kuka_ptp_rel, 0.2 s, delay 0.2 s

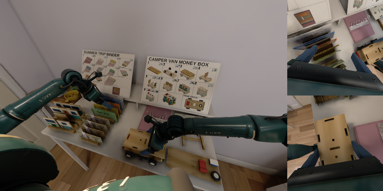R joints 81 18 -110 105 -106 40 2, 362 84 74, 1 52 -85, 100 0 1, 100. L joints 22 66 -15 109 -101 77 -13, 469 346 185, 38 -31 -87, -60 -80 2, 110. Torso joints 393. Base. Head 16 39. Camera 112 24 572, 75 22 -62, 28 -96 0

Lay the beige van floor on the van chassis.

R: PTP_REL {A1 -0.44, A2 -0.16, A3 -0.17, A4 -0.47, A5 -0.25, A6 -0.23, A7 -0.18}
R: GRIP(89.6)
L: PTP_REL {A1 -0.02, A2 -0.01, A3 0.00, A4 -0.05, A5 0.02, A6 -0.02, A7 -0.05}
